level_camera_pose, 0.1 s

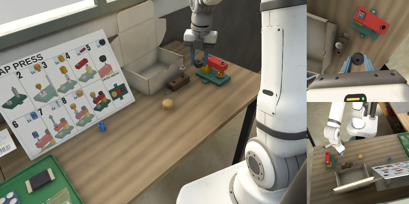R 142 462 757, 0 100 -1, 95 0 -32, 36. Camera 593, -5 65 76, 100 7 0
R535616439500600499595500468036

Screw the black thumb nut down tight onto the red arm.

R542614452500600500597500476024
